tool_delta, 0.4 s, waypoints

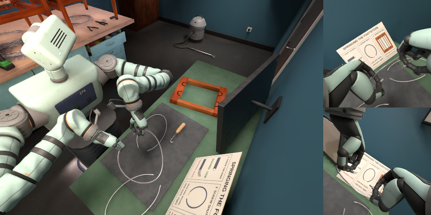R -146 559 274, 43 90 4, 77 -35 -54, 0, tips 15 32 90, 16 41 91, 5 38 52. L -101 559 340, -29 95 -13, -81 -17 57, 0, tips 15 -32 90, 16 -42 91, 6 -38 51. Base. Camera 834, 1 76 66, 100 -1 0

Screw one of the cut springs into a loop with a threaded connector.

R501500500500500500501t501511493i501492495m500499500 L498500500500500500500t501489494i502510493m500500501 B500500500
